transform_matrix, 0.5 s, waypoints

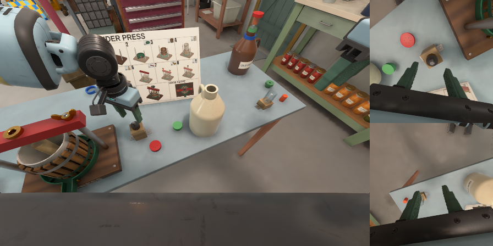R 452 -347 1050, 0 0 -100, -30 95 0, 46. L 471 188 890, 0 1 -100, 36 93 1, 56. Base. Head 0 56. Camera 201 0 1249, 56 0 -83, 0 -100 0
right matrix: -0.954 -0.300 0.001 0.452 -0.300 0.954 0.001 -0.347 -0.001 0.001 -1.000 1.050; gripper: 0.046
left matrix: -0.934 0.358 -0.001 0.471 0.358 0.934 0.013 0.188 0.005 0.012 -1.000 0.890; gripper: 0.056
base: 0.000 0.000 0.000
head: 0.001 0.979

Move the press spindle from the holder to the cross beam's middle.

right matrix: -0.954 -0.299 0.000 0.452 -0.299 0.954 0.002 -0.347 0.000 0.002 -1.000 1.050
left matrix: -0.933 0.359 0.004 0.470 0.359 0.933 0.008 0.190 -0.001 0.009 -1.000 0.835
head: -0.001 0.979
